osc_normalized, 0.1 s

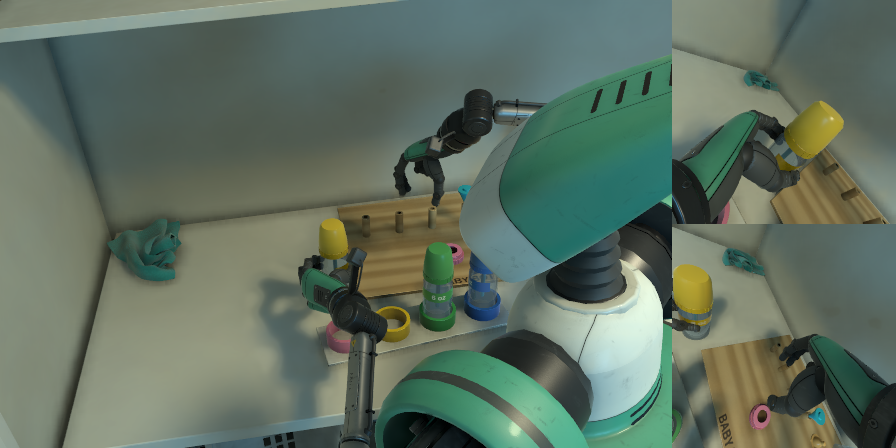R 489 -352 185, 1 1 -100, 100 -2 1, 57, tips 15 11 124, 24 82 125, 6 83 125, -10 40 66, -21 39 59. L 553 -161 102, 40 -86 -31, -90 -43 1, 45, tips 14 -14 124, 23 -73 125, 7 -75 125, -10 -43 56, -22 -42 51. Base. Camera -126 545 883, 56 -60 -57, -76 -65 -6

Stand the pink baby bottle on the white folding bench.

[-0.068, -0.137, -0.011, -0.002, 0.002, -0.007, -0.18, 0.000, 0.000, 0.000, 0.000, 0.000, 0.000, 0.000, 0.000, 0.000, 0.000, 0.000, 0.000, 0.000, 0.000, 0.000, -0.139, -0.003, 0.044, -0.016, -0.013, 0.001, 0.38, 0.000, 0.000, 0.000, 0.000, 0.000, 0.000, 0.000, 0.000, 0.000, 0.000, 0.000, 0.000, 0.000, 0.000, 0.000, 0.000, 0.000, 0.000]
